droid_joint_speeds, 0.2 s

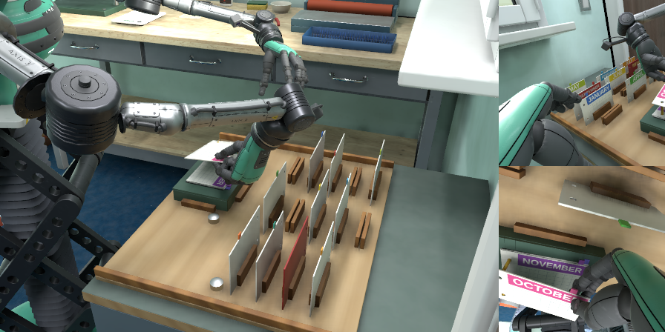R joints 63 34 -68 62 98 -105 76, 435 -153 100, -72 64 -27, 5 -34 -94, 0, tips 15 40 123, 24 51 125, 6 52 124, -10 43 56, -22 42 51. L joints 62 39 -67 57 141 -60 -64, 573 129 137, -14 -61 -78, -55 71 -45, 96, tips 15 12 123, 21 -106 124, 4 -106 125, -13 -107 122, -28 -104 102. Torso joints 324. Base. Camera 446 -974 580, 5 86 -52, 100 -6 0

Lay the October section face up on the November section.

[-0.05, -0.05, -0.02, -0.09, -0.05, 0.05, -0.07, 1.00, 0.000, 0.000, 0.000, 0.000, 0.000, 0.000, 0.000, 0.000, 0.000, 0.000, 0.000, 0.000, 0.000, 0.000, 0.000, 0.00, 0.00, 0.00, 0.00, 0.00, 0.00, 0.00, 0.00, 0.000, 0.000, 0.000, 0.000, 0.000, 0.000, 0.000, 0.000, 0.000, 0.000, 0.000, 0.000, 0.000, 0.000, 0.000, 0.000, 0.000, 0.000, 0.00]
